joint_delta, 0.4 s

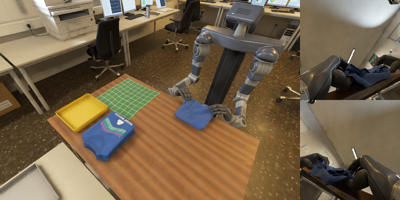R joints -55 -4 64 90 127 -70 -108, 454 -77 822, 57 81 -13, 3 14 99, 18, tips 15 30 124, 21 62 125, 4 63 125, -12 62 122, -28 64 109. L joints 25 -3 -14 89 126 -73 -108, 453 74 823, 58 -81 -7, -3 7 -100, 8, tips 16 -39 122, 21 -60 124, 4 -64 124, -12 -62 122, -28 -64 109. Torso joints 403. Base. Camera 1213 177 1514, -58 -46 -68, -63 78 1

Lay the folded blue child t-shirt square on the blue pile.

R505491473469569497465489t500505500i500495500m500494500r500495500l500495500 L498498497481525496489492t501493498i499506499m500503500r500504500l501503500 B500500500
